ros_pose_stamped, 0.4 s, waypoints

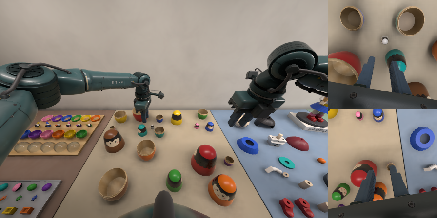R 393 -251 1000, 19 1 -98, 4 -100 -1, 28. L 559 97 876, -1 1 -100, -99 15 1, 29. Base. Head 0 36. Camera 117 0 1256, 81 0 -59, 0 -100 0
right_pose: {position: {x: 0.3926, y: -0.2506, z: 0.9996}, orientation: {x: -0.995, y: -0.018, z: -0.095, w: 0.006}}
right_gripper: {position: 0.0283}
left_pose: {position: {x: 0.5588, y: 0.0972, z: 0.8765}, orientation: {x: 0.651, y: -0.759, z: -0.006, w: 0.002}}
left_gripper: {position: 0.0295}
base: {forward: 0.0000, left: 0.0000, turn_left: 0.000}
head: {pan: 0.000, tilt: 0.628}

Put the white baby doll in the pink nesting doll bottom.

right_pose: {position: {x: 0.3543, y: -0.3226, z: 1.0226}, orientation: {x: -0.996, y: 0.005, z: -0.092, w: 0.001}}
left_pose: {position: {x: 0.5682, y: 0.0745, z: 0.8590}, orientation: {x: 0.611, y: -0.792, z: -0.004, w: 0.000}}
base: {forward: -0.0002, left: 0.0001, turn_left: 0.000}
